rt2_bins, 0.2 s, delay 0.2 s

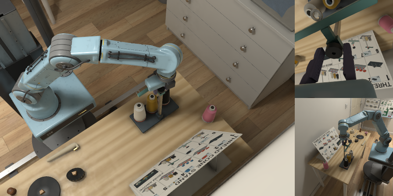R 453 421 282, 0 0 -100, 21 98 0, 37. Base. Camera 846 40 1228, -37 28 -88, 61 79 -1

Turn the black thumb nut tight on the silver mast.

0 124 126 128 128 128 211 123 128 128 128
